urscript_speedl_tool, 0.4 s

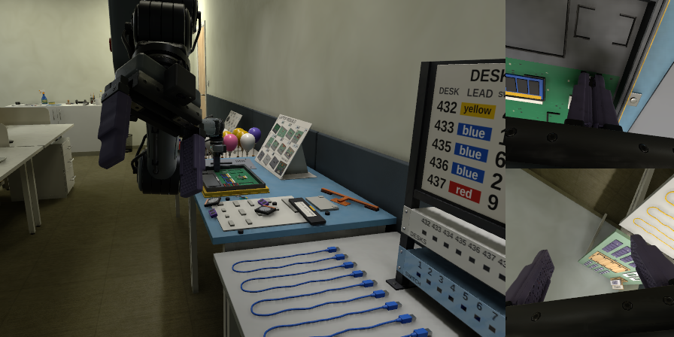R -102 101 381, 8 74 -67, 61 49 62, 94. L -172 452 1763, 0 100 0, -27 0 96, 5. Base. Camera 490, 0 25 97, 100 -1 0

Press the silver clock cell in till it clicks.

speedl(in_tool([0.000, 0.000, 0.000, 0.00, 0.00, 0.00]), a=5) # right
rq_move(0) # right
speedl(in_tool([0.002, -0.002, 0.028, 0.00, 0.00, 0.00]), a=5) # left
rq_move(235) # left
set_base([0.000, 0.000, 0.000])
